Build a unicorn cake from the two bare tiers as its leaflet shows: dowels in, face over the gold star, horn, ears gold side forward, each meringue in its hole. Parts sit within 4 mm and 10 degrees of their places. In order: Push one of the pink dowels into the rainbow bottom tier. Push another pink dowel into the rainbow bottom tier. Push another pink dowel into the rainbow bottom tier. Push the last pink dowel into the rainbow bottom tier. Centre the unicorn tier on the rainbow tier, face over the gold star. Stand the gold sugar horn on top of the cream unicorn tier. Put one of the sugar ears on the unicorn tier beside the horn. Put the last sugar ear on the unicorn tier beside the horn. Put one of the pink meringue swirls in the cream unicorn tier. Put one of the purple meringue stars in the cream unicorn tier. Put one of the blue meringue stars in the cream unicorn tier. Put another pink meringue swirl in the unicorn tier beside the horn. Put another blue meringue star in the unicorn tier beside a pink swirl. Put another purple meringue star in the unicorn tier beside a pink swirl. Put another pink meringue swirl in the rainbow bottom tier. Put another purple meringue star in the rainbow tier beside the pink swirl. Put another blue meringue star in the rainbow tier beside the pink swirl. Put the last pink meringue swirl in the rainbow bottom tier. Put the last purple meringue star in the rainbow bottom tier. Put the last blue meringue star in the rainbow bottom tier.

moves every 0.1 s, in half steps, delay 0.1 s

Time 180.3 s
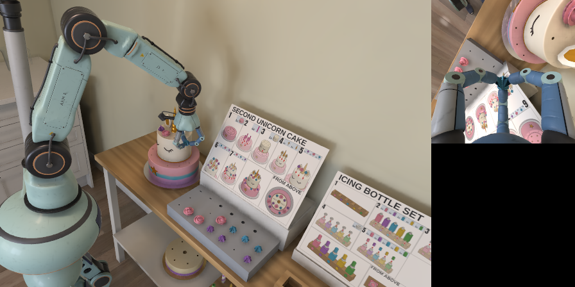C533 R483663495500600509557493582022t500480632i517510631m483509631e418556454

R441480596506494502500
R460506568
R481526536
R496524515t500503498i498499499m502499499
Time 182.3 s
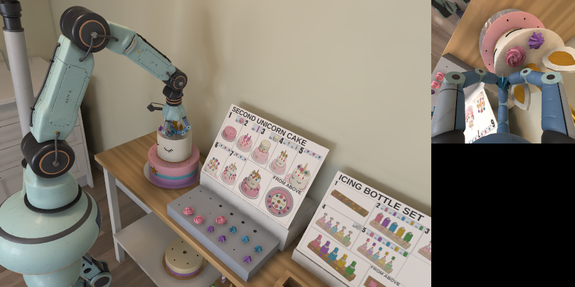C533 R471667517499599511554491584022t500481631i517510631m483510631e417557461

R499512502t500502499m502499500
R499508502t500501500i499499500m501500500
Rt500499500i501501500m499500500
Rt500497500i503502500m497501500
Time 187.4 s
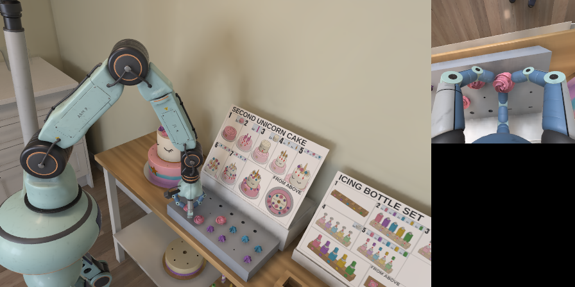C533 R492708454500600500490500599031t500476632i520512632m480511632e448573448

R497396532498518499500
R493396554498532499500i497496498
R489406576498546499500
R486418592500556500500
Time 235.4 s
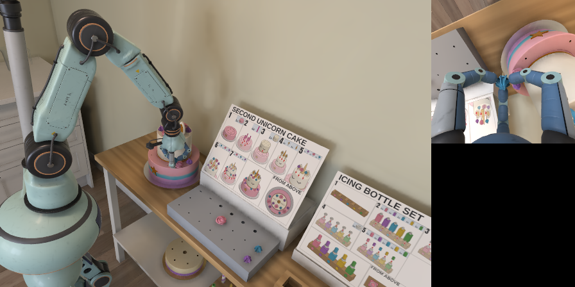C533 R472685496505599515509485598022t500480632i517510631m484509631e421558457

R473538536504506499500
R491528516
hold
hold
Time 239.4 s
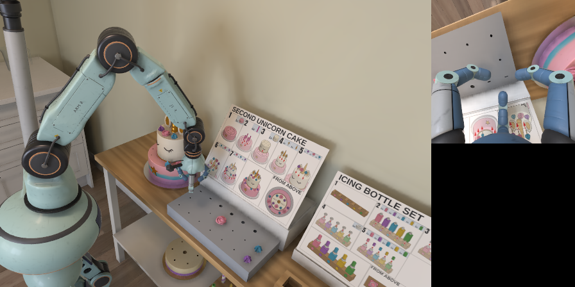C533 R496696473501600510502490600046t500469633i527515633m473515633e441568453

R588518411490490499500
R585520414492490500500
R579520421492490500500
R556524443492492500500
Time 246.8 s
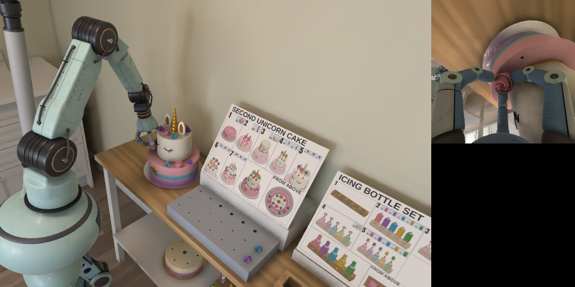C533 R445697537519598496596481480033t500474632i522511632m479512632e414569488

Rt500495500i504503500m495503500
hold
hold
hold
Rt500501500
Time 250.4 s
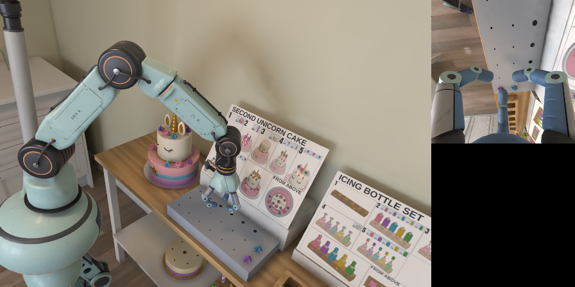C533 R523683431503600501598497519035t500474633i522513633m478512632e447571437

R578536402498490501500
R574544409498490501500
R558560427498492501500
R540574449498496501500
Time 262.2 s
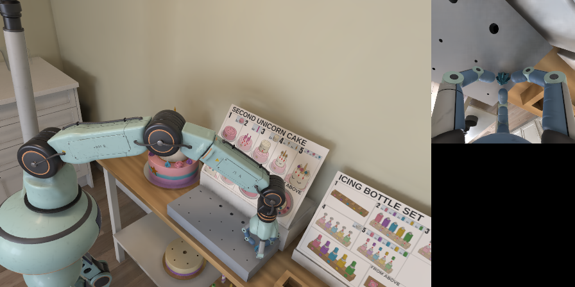C533 R553712416500600500578500437031t500476632i521512632m480512632e475613427

R500508500498500499500t500500501i500500501m499500501
Rt500500501m499501501
Rt500504501i497498501m503498501
hold
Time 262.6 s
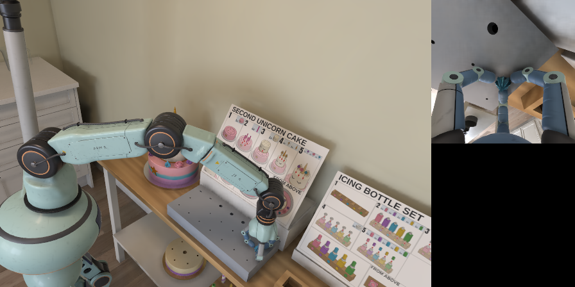C533 R553714416500600500578499437029t500477632i520511632m481511632e475615427

Rt500504501i496498501m504498501
Rt500499500i500501500m500500501
Rt500500499i498499498m502499498
Rt500502498i496498497m504497497
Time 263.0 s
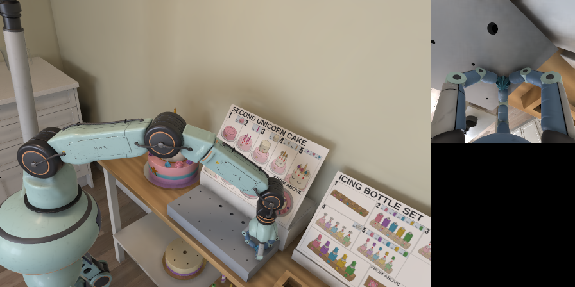C533 R553714416501600500578499437023t500480632i517510633m483510633e475614427

Ri496498498m504498498
hold
Rt500502500
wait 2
R500480500
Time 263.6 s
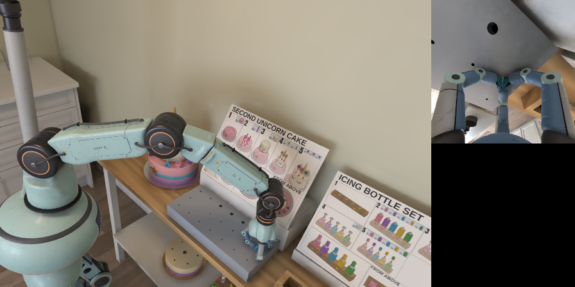C533 R553714416500600500578499437022t500480631i517510631m484509631e475615427

R500452500
R500418500
R500396500
R500380500
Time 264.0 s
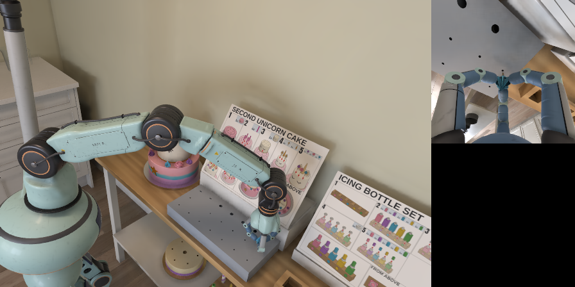C533 R553701416501600500578499437022t500480632i517510631m484509631e474609427

R499372502
R490372514i498497499m502498499
R477378531
R454402558498500499500
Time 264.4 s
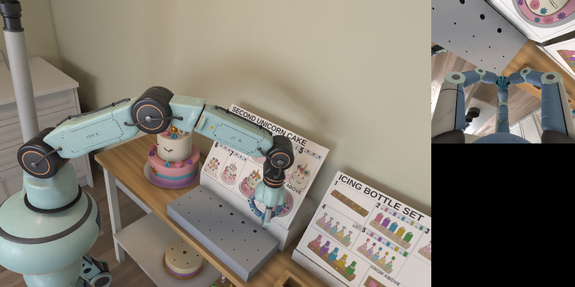C533 R552674418501600500578499437022t500480632i517510632m484509632e468597429

R437424582
R425448595498500499500
R421468600496500499500
R420476604496500499500
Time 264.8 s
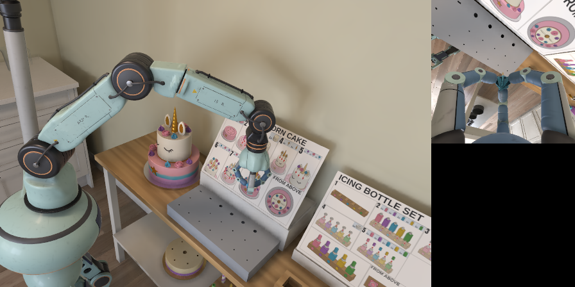C533 R538660436503600498578497437022t500480632i517509632m484509632e454578437

R418478605498500499500
R418478604498500499500
R421480602498500499500
R420480604498500499500
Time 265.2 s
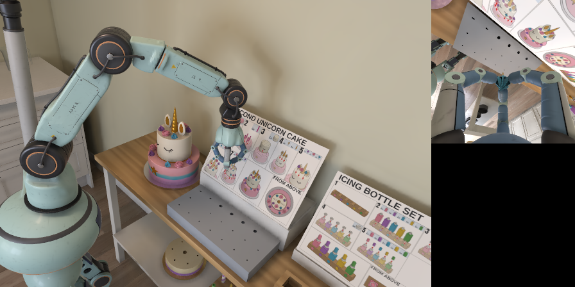C533 R520655458504600495578493437022t500480632i517509632m484509632e439565447

R418478604499500498500
R418478604499500498500
R418480604498500499500
R420480604498500499500
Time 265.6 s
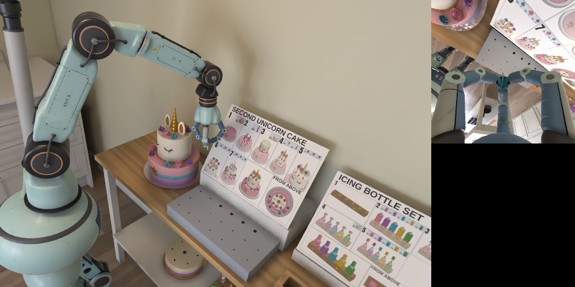C533 R503650481507599493577490438022t500480632i517509632m484509632e425559453

R420480604498500499500
R420480604498500499500t500503498
R420480604498500499500
R420480606498500499500
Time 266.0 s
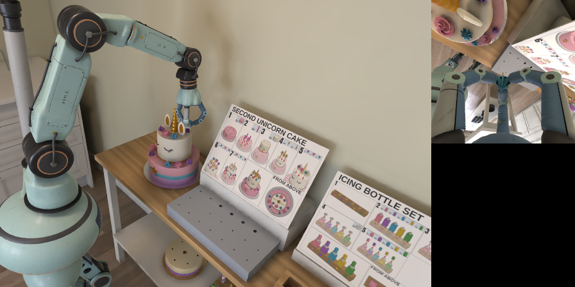C533 R485646503509599490577487438022t500480632i517509632m484509632e417556457

R420480606498500499500
R420480604498500499500
R420480604499500498500
R418480605499500498500
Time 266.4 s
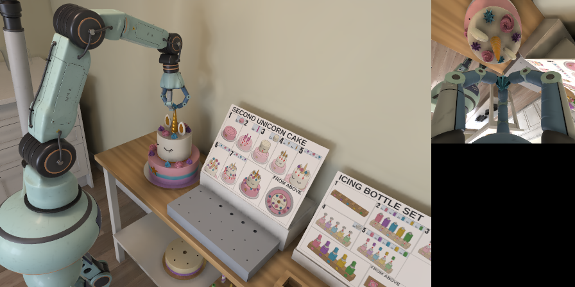C533 R468641525510599488577484438022t500480632i517509632m484509632e413557464

R418484604498500499500
R424506597498500499500
R434534585498500499500
R457564554
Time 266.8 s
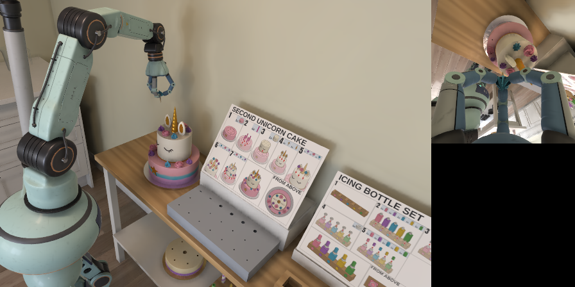C533 R451640547512598486577481439022t500480632i517509632m484509632e410561476

R480586526500500500500
R496596505
R504602495
R507598491
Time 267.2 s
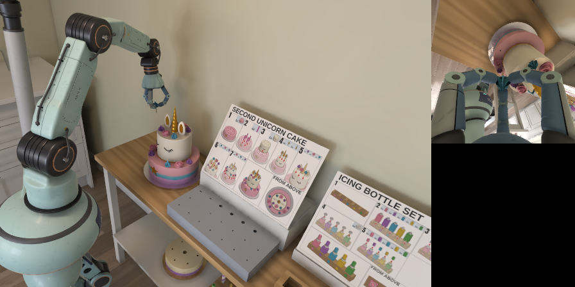C533 R447659552513598485577481439022t500480632i517509632m484509632e411566486

R507600490
R507600490
R507596491
R506578493i496497498m502499500
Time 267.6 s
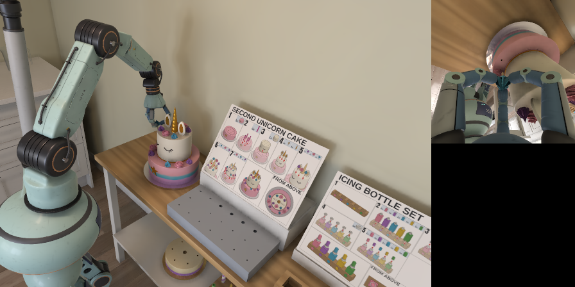C533 R449681550512598485577481439022t500480632i517509632m484509632e414572491

R504558495
R501532496
hold
R500500500
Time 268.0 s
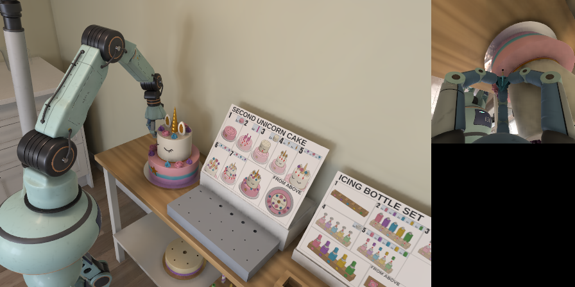C533 R449691549512598485577481439022t500480632i517509632m483509633e417576496

hold
R500502500
R501508498
R502512494
R502512494m503498498
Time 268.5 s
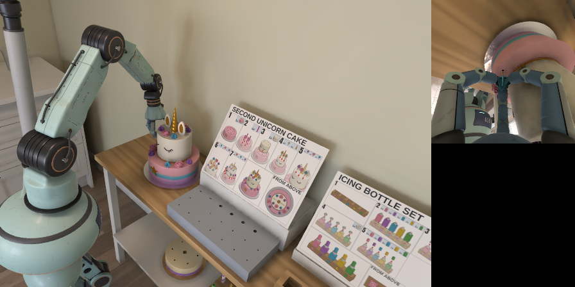C533 R449692549513598485577481439022t500480632i517509632m483509633e417577496

R501510496
R501510496
R501508498
R500506500
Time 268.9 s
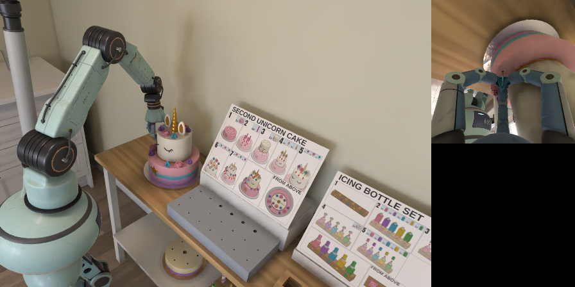C533 R450695548513598485577481439022t500480632i517509632m484509632e418577496

R500502500
hold
hold
R501508498
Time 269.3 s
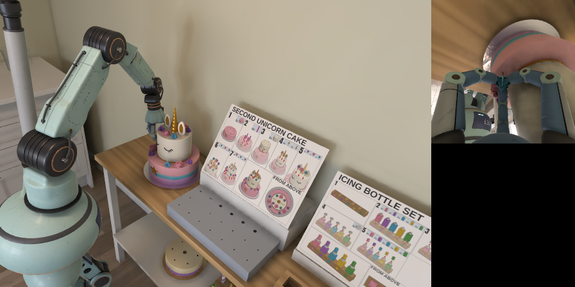C533 R450695548513598485577481439022t500480632i517509632m484509632e418578497

R501516498t500502499i498498498
Rt500501500i499499500m501499500
R500506500t500499500i501501500m499501500
Rt500497500i503502500m497502500
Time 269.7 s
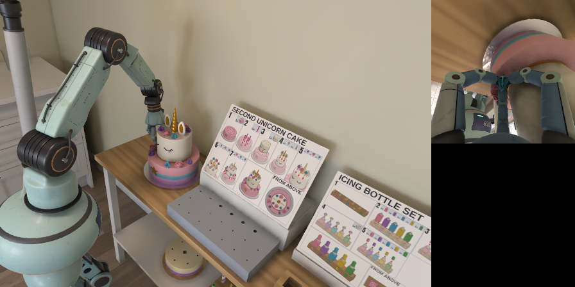C533 R450697548513598485577481439023t500480632i518509632m483509633e418578497

Rt500495500i504502500m496502500
hold
Ri502502500m497502500
hold
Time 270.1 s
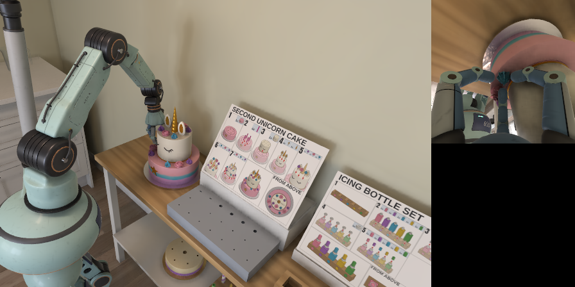C533 R450698548513598485577481439032t500475632i521511632m479511633e418579498

hold
Rt500500501
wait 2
R497480503
R490458505
R468438503
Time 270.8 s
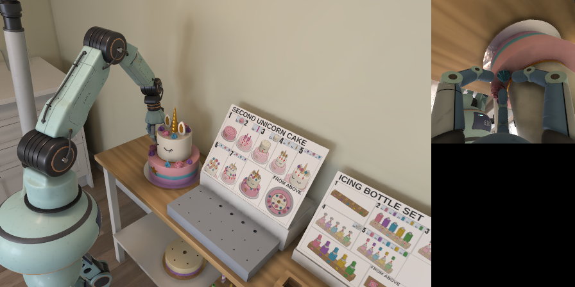C533 R449695549513598485577481439034t500475633i522512632m478512633e418578497

R446426501t500494500i505503501m495503500
R432426497t500490505i515509513m485509513
R430432497t500486512
R447448497t500488511i510506509
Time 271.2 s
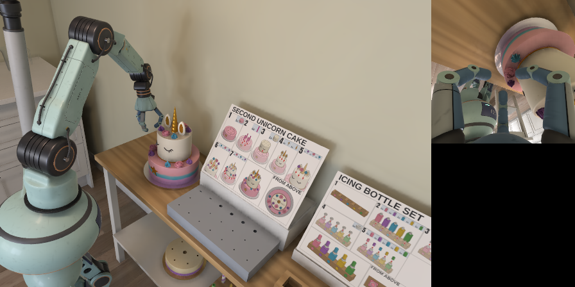C533 R437679548513598486577481439054t500467636i531518641m468518641e410569490

R465462498
R484482499t500496502
Rt500499500
hold
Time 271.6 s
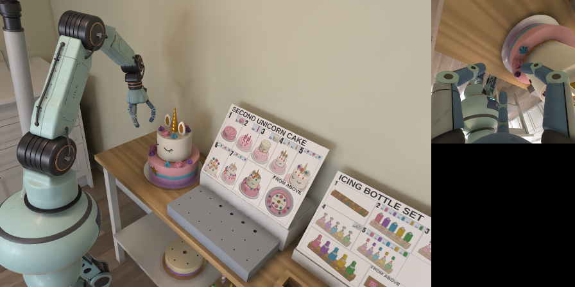C533 R431673548513598485577481439070t500457646i538522646m463521646e406565486

hold
hold
hold
hold
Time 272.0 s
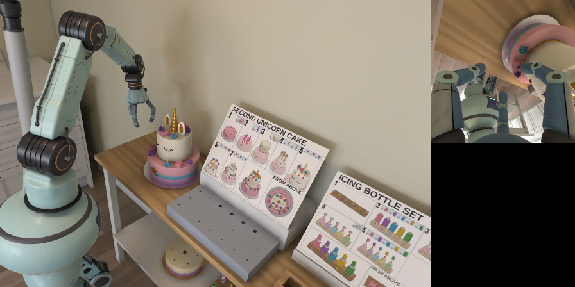C533 R431673548512598485577481439070t500457646i538522646m463521646e406565486

hold
hold
hold
hold
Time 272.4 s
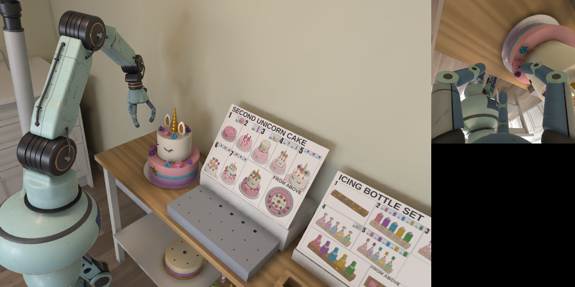C533 R431673548512598485577481439070t500457646i538522646m463521646e406565486

done
